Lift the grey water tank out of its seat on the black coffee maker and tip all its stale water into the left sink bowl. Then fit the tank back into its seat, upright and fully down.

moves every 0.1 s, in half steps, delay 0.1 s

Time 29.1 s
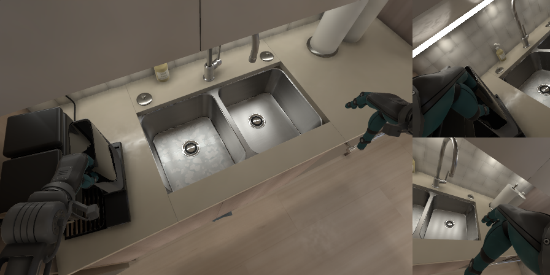C563 R600623323497600503507497600096t515488623i521606624m504606625r487607622e682609273 L429649300499598522514522403003t515469625i521450625m504453622r488450623e441603176

hold
hold
hold
hold
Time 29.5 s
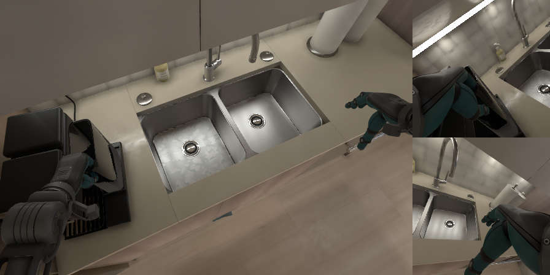C563 R600623323497600503507497600096t515488623i521606624m504606625r487607622e682609273 L429649300499598522514522403003t515469625i521450625m504453622r488450623e441603176

hold
hold
hold
Li497526485r500502499
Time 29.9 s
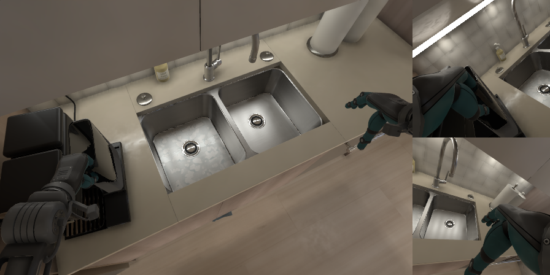C563 R600623323497600503507497600096t515488623i521606624m504606625r487607622e682609273 L429649300499598522514522403003t515469625i521450625m504453622r488450623e441603176

hold
hold
hold
hold
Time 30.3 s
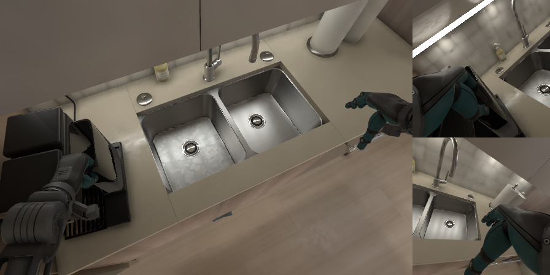C563 R600623323497600503507497600096t515488623i521606624m504606625r487607622e682609273 L429649300499598522514522403003t515469625i521450625m504453622r488450623e441603176

hold
hold
hold
hold
